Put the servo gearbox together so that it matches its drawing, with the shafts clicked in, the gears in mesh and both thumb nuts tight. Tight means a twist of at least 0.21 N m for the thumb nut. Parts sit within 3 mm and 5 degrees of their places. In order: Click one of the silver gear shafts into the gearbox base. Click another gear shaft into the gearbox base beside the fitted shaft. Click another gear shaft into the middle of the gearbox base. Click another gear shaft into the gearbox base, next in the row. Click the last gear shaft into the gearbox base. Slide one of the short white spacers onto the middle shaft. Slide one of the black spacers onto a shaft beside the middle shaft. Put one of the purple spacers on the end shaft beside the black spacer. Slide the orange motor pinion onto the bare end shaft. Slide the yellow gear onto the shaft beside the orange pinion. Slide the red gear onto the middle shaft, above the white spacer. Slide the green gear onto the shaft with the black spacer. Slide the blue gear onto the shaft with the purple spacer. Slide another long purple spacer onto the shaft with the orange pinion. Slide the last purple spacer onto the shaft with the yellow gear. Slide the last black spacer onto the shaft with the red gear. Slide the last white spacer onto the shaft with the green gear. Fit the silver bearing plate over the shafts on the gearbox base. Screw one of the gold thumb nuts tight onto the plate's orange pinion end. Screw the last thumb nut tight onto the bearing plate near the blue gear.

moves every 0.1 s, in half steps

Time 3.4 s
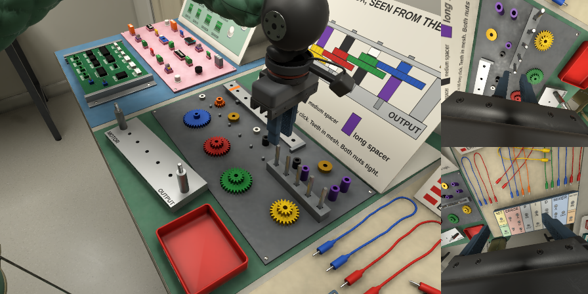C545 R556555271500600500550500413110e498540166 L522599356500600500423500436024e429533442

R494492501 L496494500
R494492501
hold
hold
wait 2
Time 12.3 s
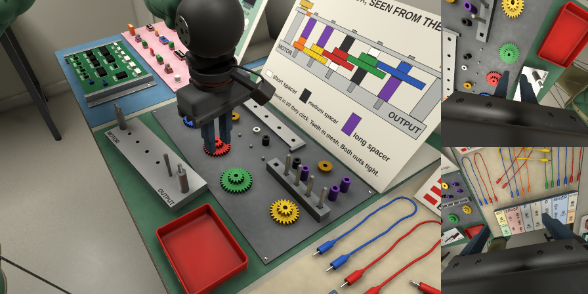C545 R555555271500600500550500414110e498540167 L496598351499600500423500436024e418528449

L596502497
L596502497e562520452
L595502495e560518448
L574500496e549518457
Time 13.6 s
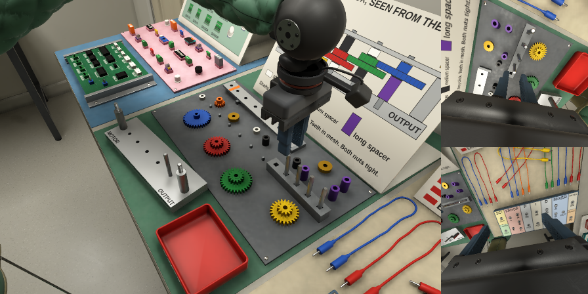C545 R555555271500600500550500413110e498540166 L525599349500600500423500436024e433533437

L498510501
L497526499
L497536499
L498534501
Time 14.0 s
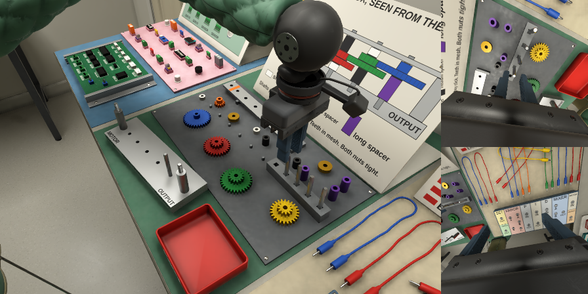C545 R555555271500600500550500413110e498540167 L525604349500600500423500436024e434536437

L498532501e515522494
L496526500
L496512500
hold
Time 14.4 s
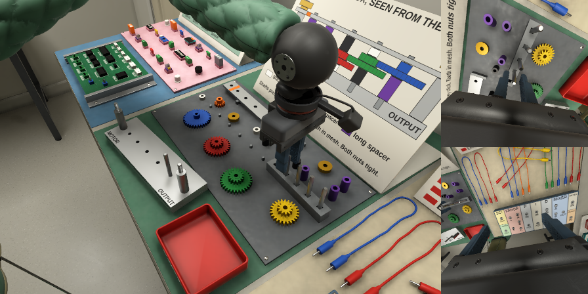C545 R555555271500600500550500413110e498540167 L525610349500600500423500436024e435538437

hold
L498496501500500500477
hold
hold
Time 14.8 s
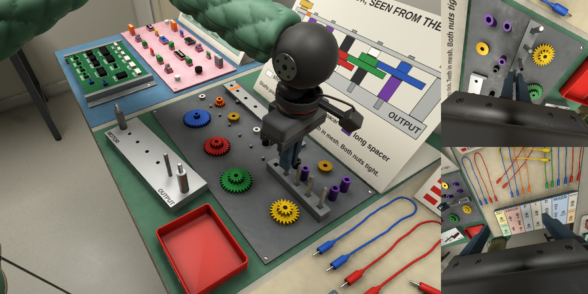C545 R555555271500600500550500413110e498540167 L525610349500600500423500436007e435538437

L496498500
hold
hold
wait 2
L498486501
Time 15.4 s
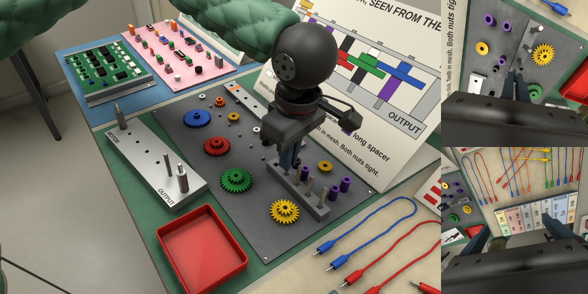C545 R555555271500600500550500413110e498540167 L525610349500600500423500436007e435538437

L498472501
L497454499
L494444501e501482490
L481450504e494482497
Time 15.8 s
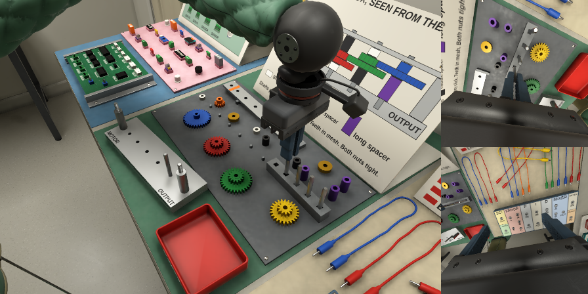C545 R555555271500600500550500414110e498540167 L525602349500600500423500436007e434534437

L465462507e486488508
L437482512e475494524
L414496516e461496540
L400502520e455500545
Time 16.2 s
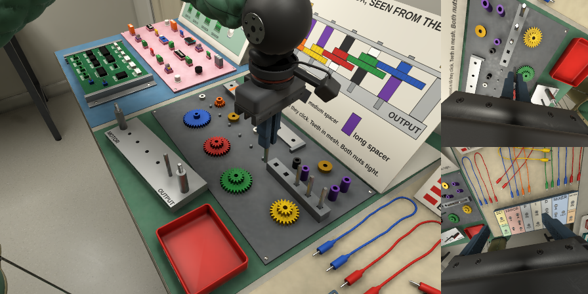C545 R555555271500600500550500414110e498540167 L513598352501600500423501436007e425530443

L396502520e450500546
L395502518e448500545
L393504519
L394502521
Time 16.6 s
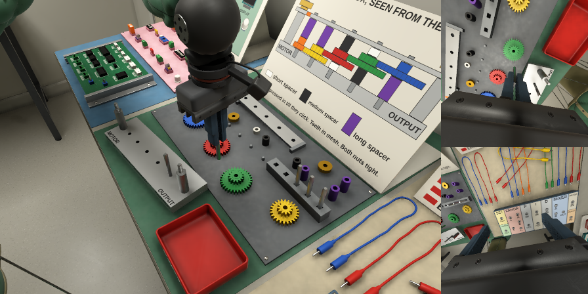C545 R555555271500600500550500413110e498540166 L490599356501600500423501436007e412529454

L394502521
L397504519e445502537
L402504519e445500533
L424502513
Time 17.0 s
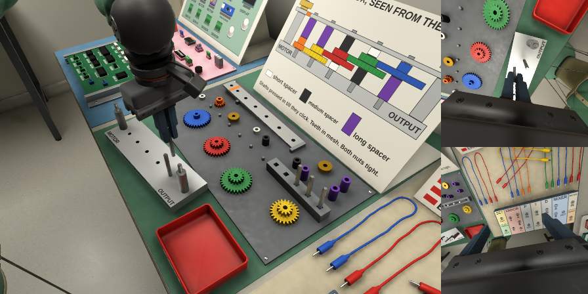C545 R555555271500600500550500414110e498540166 L468600360501600500423501436007e397528463

L450502509
L475502505
L492500502
hold
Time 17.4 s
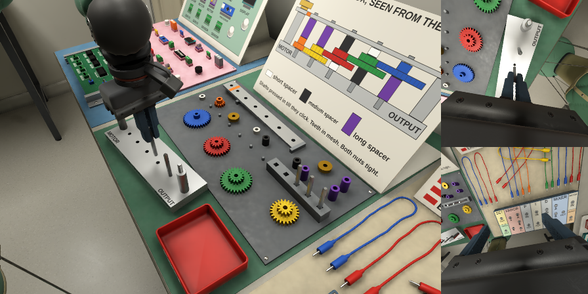C545 R555555271500600500550500413110e498540166 L462601361500600500423500436007e393529466

hold
hold
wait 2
L497512499
L497526499
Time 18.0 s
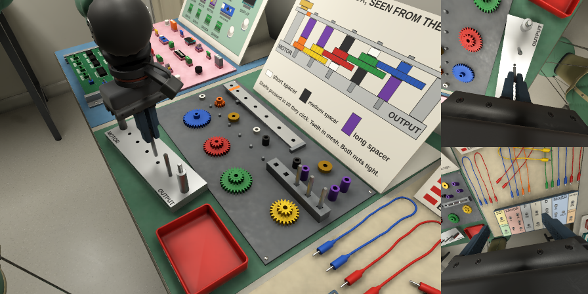C545 R555555271500600500550500414110e498540167 L462602361500600500423500436007e394530466

L497526499
L496520500
L497518502
L498520501e512514500
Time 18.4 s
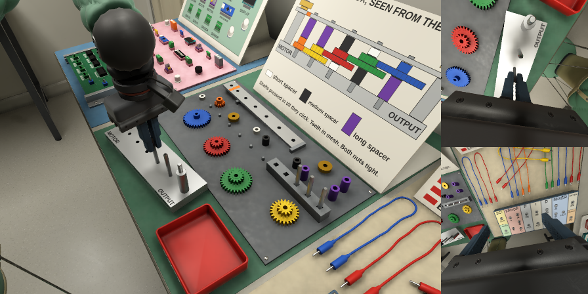C545 R555555271500600500550500413110e498540167 L462608361500600500423500436007e395533466

L498520501e512510497
L497518499
hold
hold
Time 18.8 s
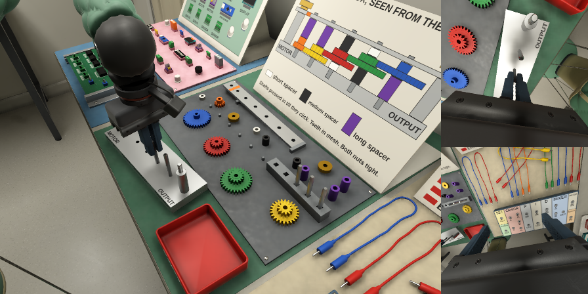C545 R555554271500600500550500414110e498540167 L462609361500600501423501436007e396533466

hold
hold
L497504502
L497496502
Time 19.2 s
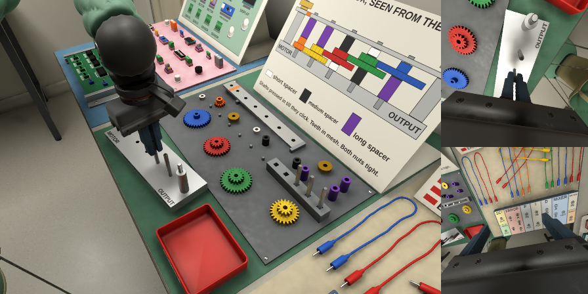C545 R555555271500600500550500413110e498540167 L462609361500600500423500436007e396533466

L496494500
hold
hold
hold
L496498500
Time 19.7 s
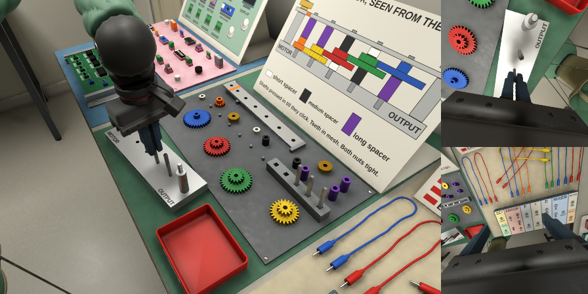C545 R555555271500600500550500413110e498540166 L462609361500600500423500436007e395533466

hold
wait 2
L496498500500500500517
hold
hold
